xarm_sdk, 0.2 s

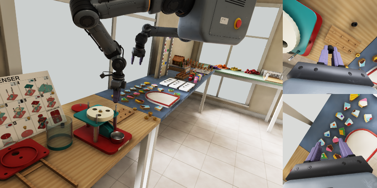R 627 27 281, 36 -10 -93, -25 -97 0, 57. L 255 343 144, 1 0 -100, 74 -67 1, 17. Base. Camera -614 739 550, 79 -51 -35, -50 -86 12
right.set_servo_cartesian([626.6, 27.0, 280.5, 180.0, -22.1, -14.7])
right.set_gripper_position(515)
left.set_servo_cartesian([255.2, 343.3, 144.5, 179.7, -0.3, 48.1])
left.set_gripper_position(151)
base.move(0.0, 0.0, 0.0)

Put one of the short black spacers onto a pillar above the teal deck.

right.set_servo_cartesian([626.4, 27.0, 280.4, 179.9, -22.1, -14.7])
left.set_servo_cartesian([230.7, 352.9, 161.6, 179.7, -0.3, 57.5])
left.set_gripper_position(76)
base.move(0.1, 0.2, 0.0)
